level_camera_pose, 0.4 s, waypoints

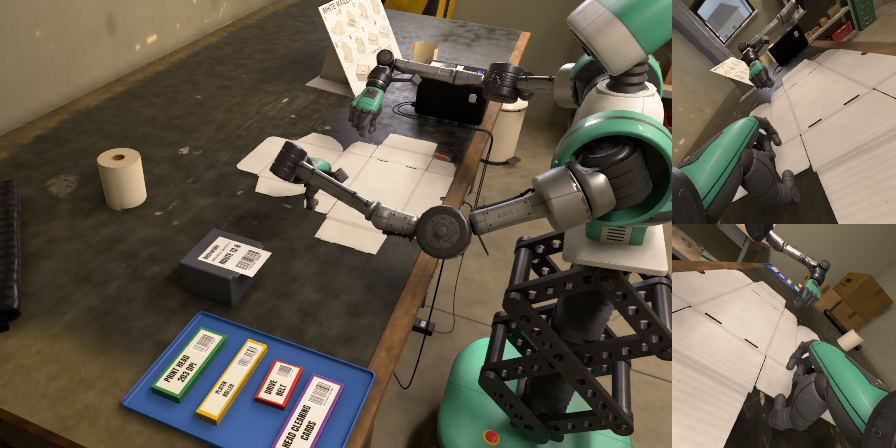R 124 722 1415, -10 97 -21, -40 -23 -89, 24, tips 16 20 106, 17 74 107, 6 44 74, -10 40 66, -21 39 60. L 0 713 1087, 8 97 21, -32 22 -92, 25, tips 16 -19 106, 17 -74 107, 6 -44 74, -10 -40 66, -21 -39 59. Base. Camera 748, 3 59 81, 100 -5 0
R531680604490597479460477411024t500500500i500500500m500500500r500500500l500500500 L500678522508597521468522408025t500500500i500500500m500500500r500500500l500500500 B500500500

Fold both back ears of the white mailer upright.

R531681604491597480460478411024m500500499 L500682522507598520467521408025t500501500i500500501m500500499
